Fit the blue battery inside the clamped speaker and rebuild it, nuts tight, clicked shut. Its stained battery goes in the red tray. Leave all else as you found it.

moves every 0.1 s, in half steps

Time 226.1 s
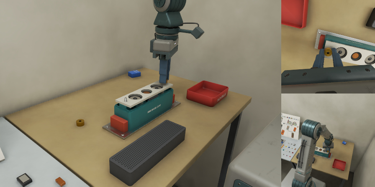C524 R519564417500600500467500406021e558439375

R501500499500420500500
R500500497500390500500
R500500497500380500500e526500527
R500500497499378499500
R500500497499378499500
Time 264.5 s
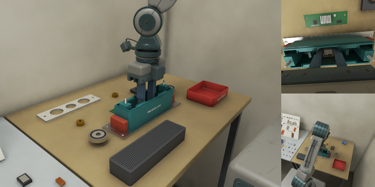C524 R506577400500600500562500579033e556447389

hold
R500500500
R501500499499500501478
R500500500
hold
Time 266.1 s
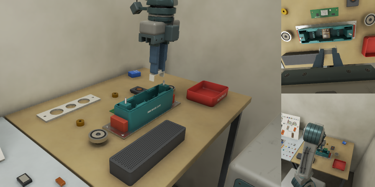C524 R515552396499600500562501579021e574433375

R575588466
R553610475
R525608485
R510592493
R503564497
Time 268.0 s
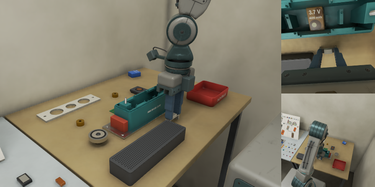C524 R525579391500600500562500579032e561441384

R483442509
R463430520500500500507
R440448529
R423476535
R429498532
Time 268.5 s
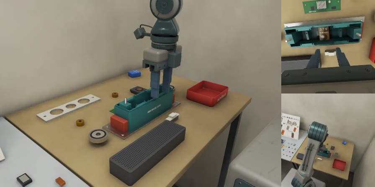C524 R515566396500600500562500579042e566439382

R450502524
R475500512
R490500505501500501503
hold
hold
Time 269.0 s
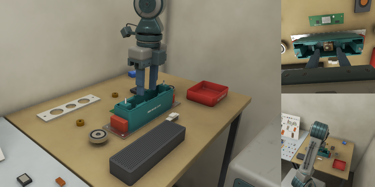C524 R506567400500600500562500579045e562442385

hold
hold
R500522500
R500544500
R500556500
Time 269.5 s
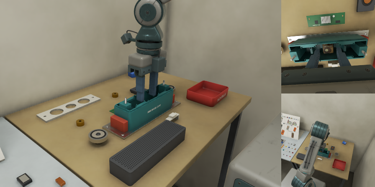C524 R506573400499600500562500579045e559444387

R499552499
R501540499
R500528500
R500514500
hold
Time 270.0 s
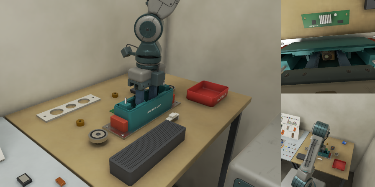C524 R506581400499600500562500579045e553449390

hold
R500500500500500500480
R500500500
hold
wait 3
R500472500
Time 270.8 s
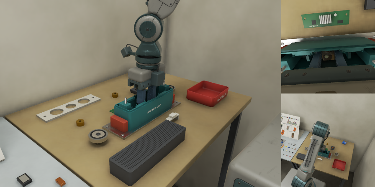C524 R506581400499600500562500579033e553449390

R500442500
R500408500e554458474
R504392504
R529400519
R555426535
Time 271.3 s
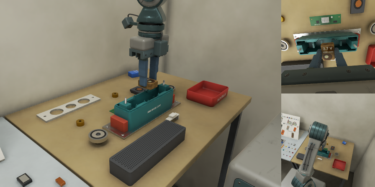C524 R508558401499600500562500579033e568438382

R580474552
R596514562
R600534566
R603536566
R603536566
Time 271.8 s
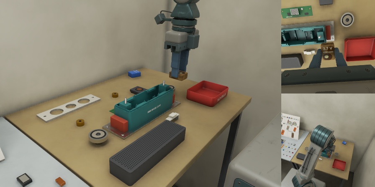C524 R532560417499600500562501579033e580436384

R603536566
R600534563e544518538
R593532559e544520538
R574524547e535516530
R549518532501500499500e522512520
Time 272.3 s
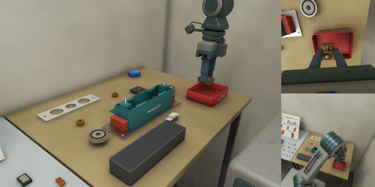C524 R555568433499600499562501579033e592440393

R525508517
hold
hold
hold
R500520500
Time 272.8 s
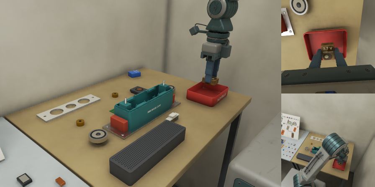C524 R560570436500600500562500579033e593441395

R500542500
R499550499
R499546499
R500536497
R500526500
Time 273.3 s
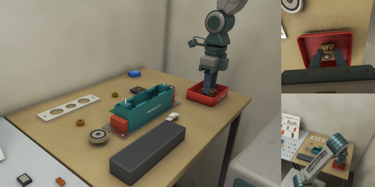C524 R560581436500600500562500579033e589447402

R501512501
R500504500
hold
hold
R500500500
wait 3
R500500500500500500511
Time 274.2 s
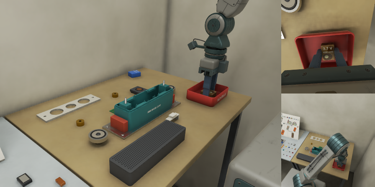C524 R560582436500600500562500579033e589447403

hold
hold
hold
R500492500
R499470501501500501500
R499442501504500504500
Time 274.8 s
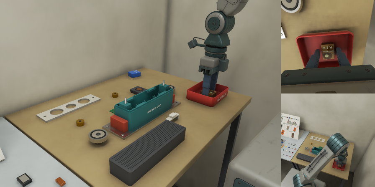C524 R560579436499600500562500579044e590446401

R497410503505500507500
R483404512505502507503
R455428534505506507500
R424464552505510507500
R408498564506512505500
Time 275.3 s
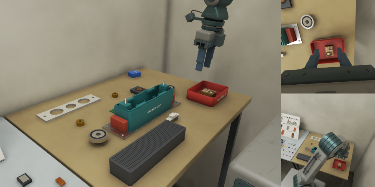C524 R553561441494600505564500577047e592439392

R403518569507512507504
R401524569507512507500
R403524569507512507503
R403524569509512508500e445552547
R403524569509514508503e444556546
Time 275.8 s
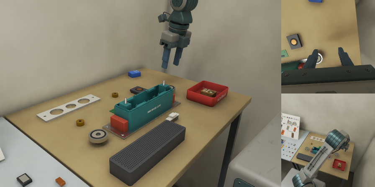C524 R524566460488599512573500568054e577451405

R402524570507514507500
R403524569509512505500
R408524567510512507500
R420522560509510505503
R439516545507508504500
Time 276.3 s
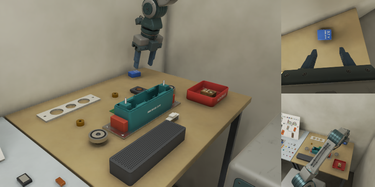C524 R501571476485597519580500560060e561467414

R460510528506506503500
R482504513
hold
hold
hold
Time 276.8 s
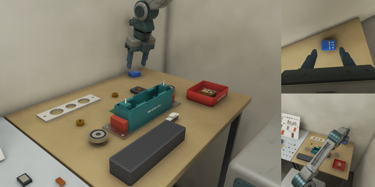C524 R494573481484596523582500558060e556472414

R499524507501502501500
R498546511504504504500
R495548512
R495532509503500503500
R497518506
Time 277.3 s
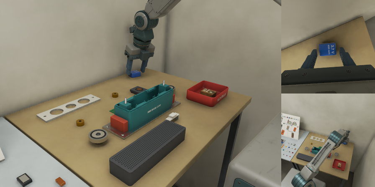C524 R493581483483595525583500556060e554477417

hold
hold
R500498500500500500477
hold
hold
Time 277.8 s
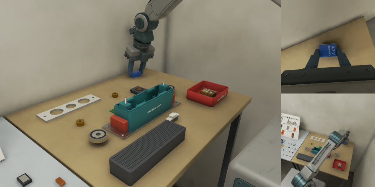C524 R493582483482595525583500556045e554477417

hold
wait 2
R512492490500490500500
R528486479500476500500
R546486469500464500500
R551496463500458500500
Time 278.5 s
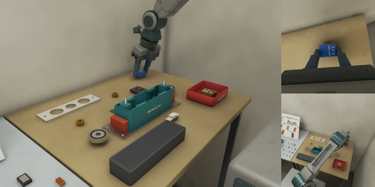C524 R498580479479595522573500569045e561472417

R536508470500470500500
R519516485500486500500
R505514494
R501504499500498500500
R500502500
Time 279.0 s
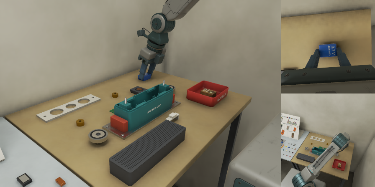C524 R504582475476595519562500579045e568471419

hold
R500502500500500500514
hold
hold
hold
R500494500499500499500
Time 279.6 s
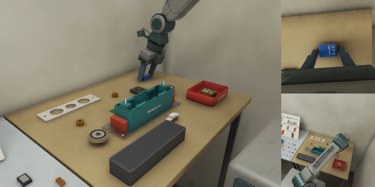C524 R504583475476595519562500579059e568471419

R503472500491502489500
R506448500484506479500e494496495
R503438497479524478500
R503446500478548480496
R497468500484574488500
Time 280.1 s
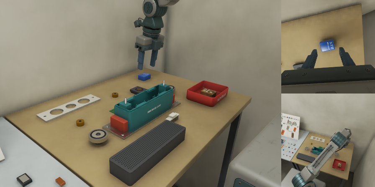C524 R505572475490599509571501570059e564470417

R499494501491596495496
R499506501496606499500
R497510503496608499497
R496514502494606500500
R496516502493600502500
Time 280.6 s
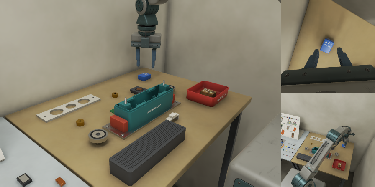C524 R504572475500600503598500478049e553473413

R496512502494580503500e486516503
R497508500497556503500
R499504501499530501500
hold
hold
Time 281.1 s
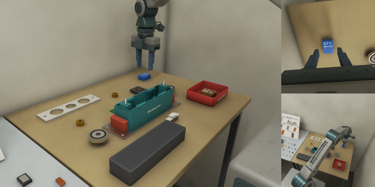C524 R503574476500600500578500438049e550475413

hold
R500522500
R501544501500498500500
R501546501
R500532500
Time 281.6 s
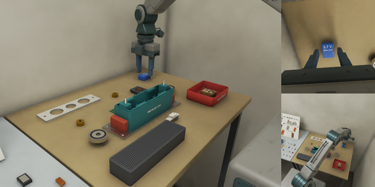C524 R503580476500600500579500439049e549479415

R500516500
hold
hold
R501500499500500500476
hold
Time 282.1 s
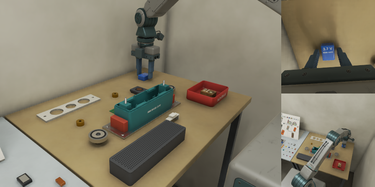C524 R503582476500600500579500439048e549480415

hold
hold
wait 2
R500478497
R500456489500496500500
R500442459500476500500
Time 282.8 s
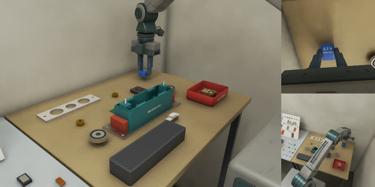C524 R503577474500600500581500441033e549477414

R500444426500454500500
R501456402500440500500
R502470390500434500500
R500478385499432499500
R501478384499432499500e528444458
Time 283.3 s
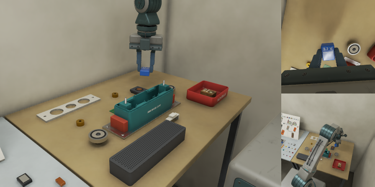C524 R504567446500600501600500495033e555457401

R501480384499432499500
R503480385497432500500
R500478385497432500500
R501478387500434500500
R502480390500436500500
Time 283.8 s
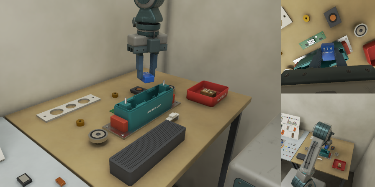C524 R505562416499600501584500555033e562444389

R502482395499440499500
R501486419499452499500
R501490446500468500500
R500496473500484500500
R500498492
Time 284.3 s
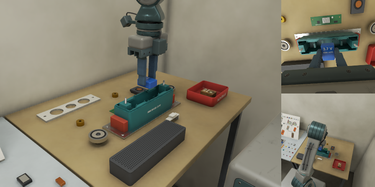C524 R506559400500600501562500579033e565439381

hold
hold
R500524500
R500548500
R497560500
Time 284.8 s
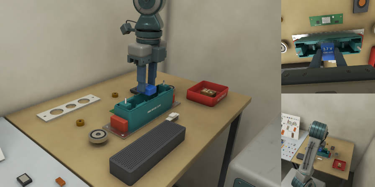C524 R506564400500600500562500579033e562441383

R500558500
R501552499
R500544500499500501500
R500532500
R500526500
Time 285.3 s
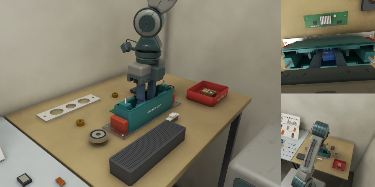C524 R506578400499600500562501578033e555447388

R500522500
R500520500e490514510
R500512500e496510510
R500506500500500500500
hold
hold
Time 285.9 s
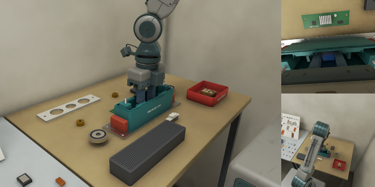C524 R506581400500600500562500578033e553449390

R500500500
hold
hold
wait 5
R500500500500500500515
hold
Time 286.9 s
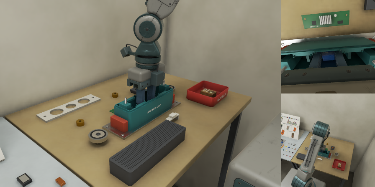C524 R505581400500600500562500578033e553449390

hold
hold
R500494500
R500476500
R500450500
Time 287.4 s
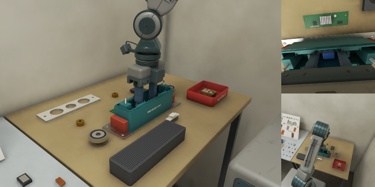C524 R505579400500600500562500579048e554448389

R500418500
R508404497500500500494
R533434485
R558480472500500500489
R572528466
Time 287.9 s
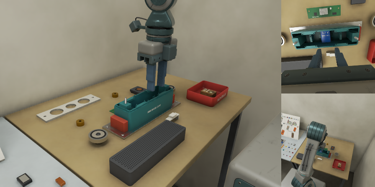C524 R514563396499600501562500579035e567437380

R570556466499500499497
R554556474
R536538482
R519518491
hold
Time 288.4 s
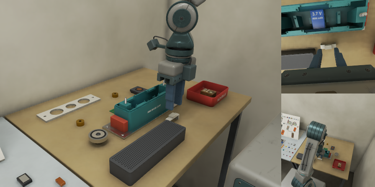C524 R525573391500600500562500579032e566438380

hold
hold
R500518500
R500538500
R499540501
